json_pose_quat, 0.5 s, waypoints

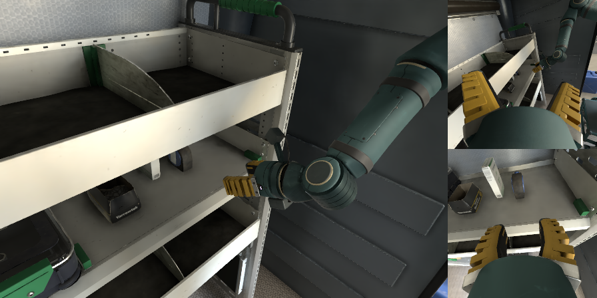R 613 -61 887, 89 2 -45, 2 -100 0, 52. L 458 356 1139, 45 -89 -7, -82 -38 -42, 87. Camera 322 317 1261, 57 -62 -54, -71 -70 5
{"right": {"position": [0.613, -0.061, 0.887], "rotation": [0.005, -0.852, -0.012, -0.523], "gripper": 0.052}, "left": {"position": [0.458, 0.356, 1.139], "rotation": [0.224, 0.526, -0.508, 0.644], "gripper": 0.087}}

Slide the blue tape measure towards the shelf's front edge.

{"right": {"position": [0.709, -0.051, 0.847], "rotation": [0.005, -0.850, -0.011, -0.527], "gripper": 0.050}, "left": {"position": [0.458, 0.357, 1.139]}}
